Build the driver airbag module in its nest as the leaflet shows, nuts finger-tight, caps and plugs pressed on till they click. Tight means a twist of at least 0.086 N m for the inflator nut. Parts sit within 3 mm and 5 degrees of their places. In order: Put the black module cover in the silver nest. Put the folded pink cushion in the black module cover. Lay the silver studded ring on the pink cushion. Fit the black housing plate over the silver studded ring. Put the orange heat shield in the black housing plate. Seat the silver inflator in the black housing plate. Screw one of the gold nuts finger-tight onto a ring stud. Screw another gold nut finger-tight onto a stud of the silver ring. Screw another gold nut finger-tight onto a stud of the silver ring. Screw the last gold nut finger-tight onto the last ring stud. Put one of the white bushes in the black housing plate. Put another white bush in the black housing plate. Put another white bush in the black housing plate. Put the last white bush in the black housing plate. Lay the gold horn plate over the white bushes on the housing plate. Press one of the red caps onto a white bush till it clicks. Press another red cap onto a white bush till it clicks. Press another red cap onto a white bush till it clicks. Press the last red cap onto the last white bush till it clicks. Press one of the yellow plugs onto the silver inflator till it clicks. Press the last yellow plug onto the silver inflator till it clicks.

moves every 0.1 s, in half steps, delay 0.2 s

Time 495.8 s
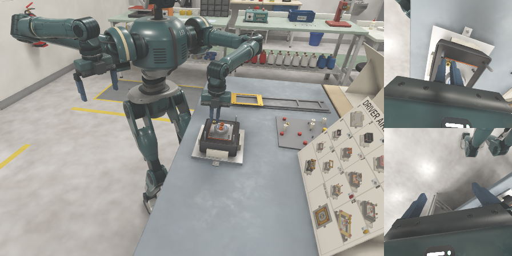C534 R419594443500600500567500574110e352547476 L522633459500600500599500485011e564571521

hold
L501502498500500500510
L501502498500500500508
L500502500
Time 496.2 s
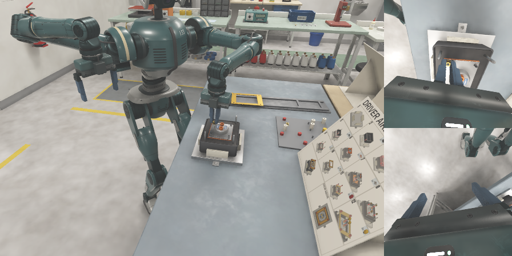C534 R419594443500600500567500574110e352547476 L522633459500600500593500464010e564571521

hold
L500500500500474500500
L500500500500428500500
L500500500500392500500
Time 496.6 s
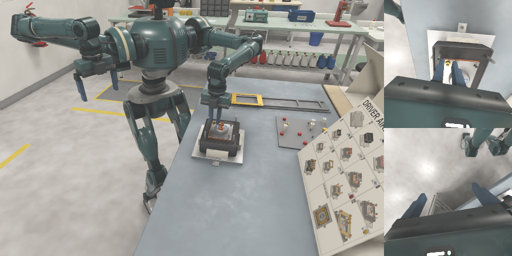C534 R419594443500600500567500574110e352547476 L522633459500600500593500464018e564571521

L500498500500380500500e498488499
L500500500500378500500
L498500499502378501500
L497500500500380503500
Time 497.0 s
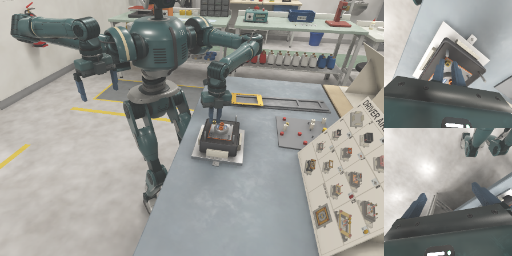C534 R419594443500600500567500574110e352547476 L522633459500600500596500528018e564570521

L500500500500380500500
L502500501500378500500
L500500500500378500500
L500500500502378501500
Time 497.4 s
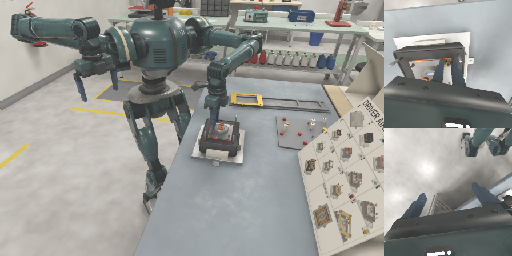C534 R419594443500600500567500574110e352547476 L522633459500600500540500592018e564569521

L500500500502380501500
L500500500500380500500e500488503
L500500500500378500500
L498500499500376500500
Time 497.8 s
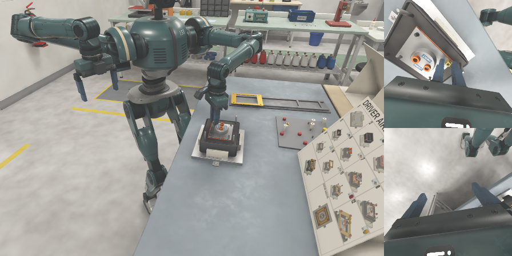C534 R419594443500600500567500574110e352547476 L522633459500600501455499590018e563568521

L500500500500378500500
L500500500500380500500
L500500500502380501500
L500500500502378501500
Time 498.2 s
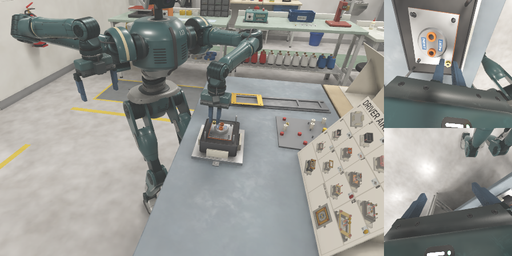C534 R419594443500600500567500574110e352547476 L522633459500600500403500523018e563566521

L500500500500378500500
L500500500500378500500e499484502
L500500500500378500500
L500500500502380501500
